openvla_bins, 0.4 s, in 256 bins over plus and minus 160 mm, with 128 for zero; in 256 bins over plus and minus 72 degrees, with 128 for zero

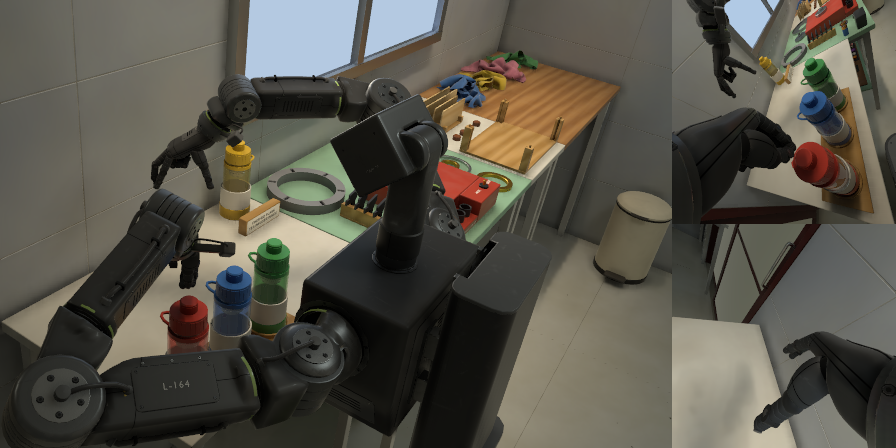R -293 -78 1345, -13 85 52, -98 -3 -20, 81, tips 13 -11 103, 20 89 104, 6 90 105, -8 34 56, -18 33 50. L -238 94 1118, -13 85 51, 6 52 -85, 0, tips 15 -41 103, 20 -46 106, 6 -38 103, -9 -36 47, -19 -35 43. Base. Camera 1736, 13 -85 -51

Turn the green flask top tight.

128 128 128 128 128 128 255 128 128 128 128 128 128 128 128 128 128 128 128 128 128 128 103 125 70 129 119 123 255 126 178 131 130 88 129 128 88 131 128 130 134 129 130 134 128 128 128
